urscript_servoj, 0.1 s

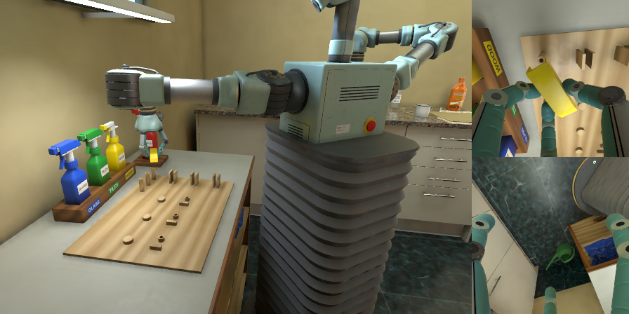R joints 0 116 15 126 -93 104 96, 307 -388 311, 0 0 -100, 0 100 0, 142, tips 0 -82 147, 71 41 147, -71 41 147. L joints 107 81 -113 105 -120 100 -107, 394 491 130, 0 -1 -100, -17 -99 1, 26, tips 0 26 147, 15 -12 144, -14 -12 144. Torso joints 392. Base. Camera -602 640 494, 83 -42 -36, -44 -90 2
servoj([-0.0018, 2.0240, 0.2640, 2.1997, -1.6236, 1.8112, 1.6767]) # right
rq_move(0) # right
set_thumb([0.000, -0.082, 0.147]) # right
set_index([0.071, 0.041, 0.147]) # right
set_middle([-0.071, 0.041, 0.147]) # right
servoj([1.8614, 1.4129, -1.9655, 1.8278, -2.0877, 1.7431, -1.8721]) # left
rq_move(208) # left
set_thumb([0.000, 0.026, 0.147]) # left
set_index([0.015, -0.012, 0.144]) # left
set_middle([-0.014, -0.012, 0.144]) # left
set_torso([0.392])
set_base([0.000, 0.000, 0.0000])

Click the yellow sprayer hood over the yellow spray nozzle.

servoj([0.0011, 2.0232, 0.2627, 2.2009, -1.6243, 1.8122, 1.6767]) # right
servoj([1.8715, 1.3901, -1.9057, 1.7492, -2.1020, 1.8343, -1.5159]) # left
rq_move(235) # left
set_thumb([0.000, 0.017, 0.143]) # left
set_index([0.013, -0.007, 0.142]) # left
set_middle([-0.012, -0.006, 0.142]) # left
set_base([0.000, 0.000, 0.0002])
